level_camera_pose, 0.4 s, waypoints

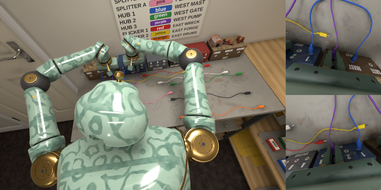R -102 640 557, -1 100 8, -99 0 -12, 11. L -245 638 539, -2 99 16, -99 0 -12, 11. Base. Camera 692, -8 86 51, 100 9 0
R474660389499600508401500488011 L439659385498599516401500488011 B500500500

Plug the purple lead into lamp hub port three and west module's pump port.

R474660391499600509401500488000 L439660386498599517401500488000
